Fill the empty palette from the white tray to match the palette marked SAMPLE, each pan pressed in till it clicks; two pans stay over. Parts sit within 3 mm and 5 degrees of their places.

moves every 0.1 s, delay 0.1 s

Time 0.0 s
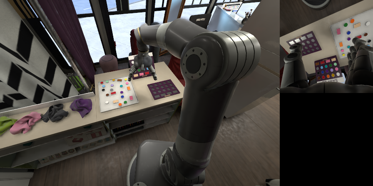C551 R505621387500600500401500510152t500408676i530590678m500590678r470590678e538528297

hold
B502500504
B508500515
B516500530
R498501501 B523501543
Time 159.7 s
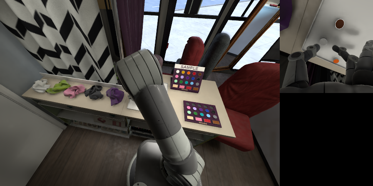C551 R493677379502600500596498528039t500467676i530622659m500530678r470624657e499544304

R496506500
R500502500
R501501500
hold
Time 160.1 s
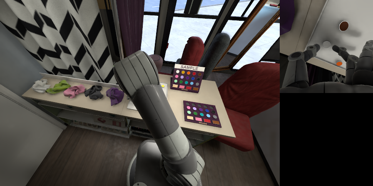C551 R492679379502600500596498528039t500467676i530622659m500530678r470624657e498545305

hold
hold
R501506500
R501513500
R501513500
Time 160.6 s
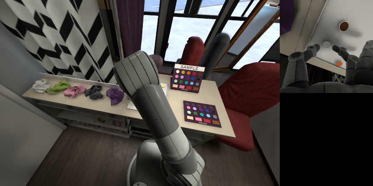C551 R492681379502600500596498528039t500467676i530622659m500530678r470624657e498546306

R501509500
R501505499
hold
hold
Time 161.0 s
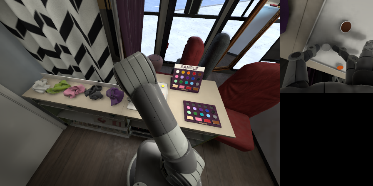C551 R492684379502600500596498528039t500467676i530622659m500530678r470624657e497547308

hold
Rt500509500i500503498m500492500
Rt500503499i500502498m500497499r500500501
Rt500504499i500499501m500496499r500495504
Rt500503499i500495504m500496499r500493506
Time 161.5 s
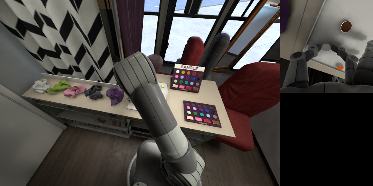C551 R492684379501600500596499528031t500472676i530624658m500525677r470624657e497547308

Ri500494505r500495504
Rt500504500i500503497m500497501r500507494
Rt500501500i500505496m500499500r500509492
Ri500500499m500498500r500506495
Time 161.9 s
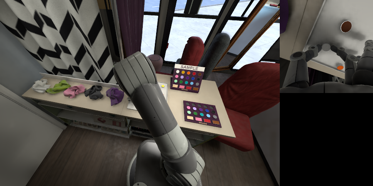C551 R492684379501600500596499528027t500473676i530623659m500524678r470621660e497547308

R500495500t500503500i500495504m500496499r500499500
R500486500i500494505r500495504
R508480500t500503499i500495504r500495504
R523480499500501500500i500495504r500494505
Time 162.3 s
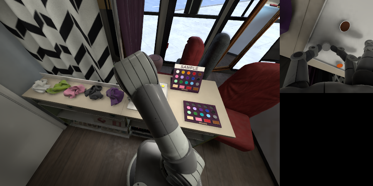C551 R493680379501600500596499528027t500474676i530618662m500523678r470619661e498545306

R538486498i500496503r500495504
R547493498
R552498498500501500500
R553499498
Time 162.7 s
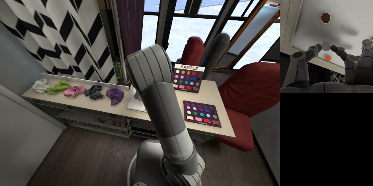C551 R513675378501600501596499527027t500474676i530614666m500523678r470614666e509539305

R553499497500501499500
R553500497
R553501497
R553500498499501500500
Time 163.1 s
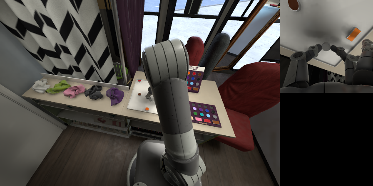C551 R537675377502600501597498526026t500474676i530614666m500523678r470614666e519537308

R553499497
R552499497500501499500
R552500497
R553500497500501500500
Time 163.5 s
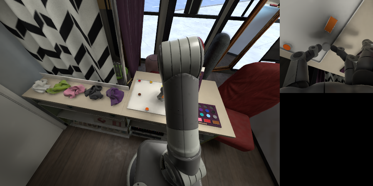C551 R557675376502600500597498525026t500474676i530614666m500523678r470614666e526537310

R553500498500501500500
R553500498500501499500
R553500497500501499500
R553500497
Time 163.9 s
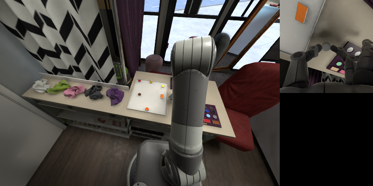C551 R580675375502600500597498524026t500474676i530614666m500523678r470614666e536539315

R549500498501501500500
R544501498e518509510
R535502498500501499500e514509510
R526505499e513507508
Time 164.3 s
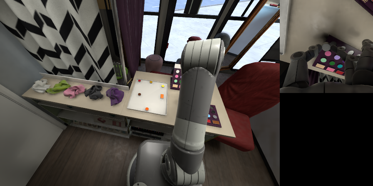C551 R601675374501600500597499523026t500474676i530614666m500524678r470614666e546542320

R516506499e509506506
R506507499
R501505500
R500503500
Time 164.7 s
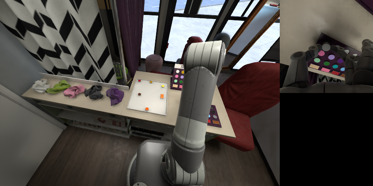C551 R607678374502600500598498522026t500474676i530614666m500524678r470614666e550545322

R500501500500501500500
hold
hold
R500505500
